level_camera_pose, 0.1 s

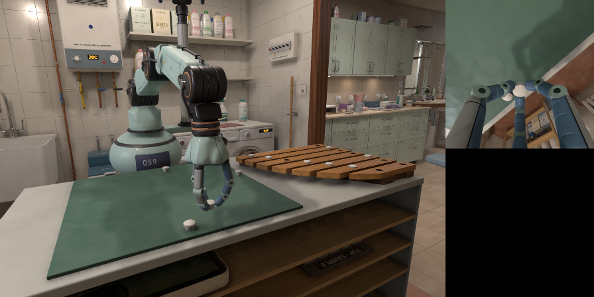R -37 234 529, 0 100 -1, 62 -1 -78, 20, tips 0 -17 146, 16 9 146, -16 10 147. Base. Camera 294, -1 21 98, 100 3 0
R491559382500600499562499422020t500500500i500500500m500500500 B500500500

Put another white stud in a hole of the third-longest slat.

R495552389500600499561499421005t500511495i487493494m514492493
